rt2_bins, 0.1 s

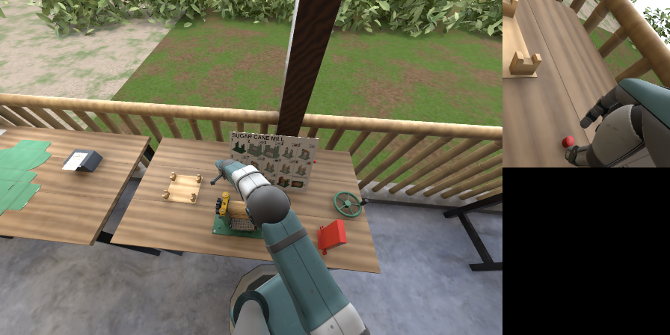R 82 724 815, 0 0 -100, 5 100 0, 17, tips 15 24 125, 16 70 125, 6 43 74. Base. Head 60 57. Camera -25 234 1628, 27 47 -84, 86 -50 0

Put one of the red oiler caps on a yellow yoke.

0 129 130 121 128 128 128 225 128 129 128 128 126 127 128 128 128 128 128 128 128 128
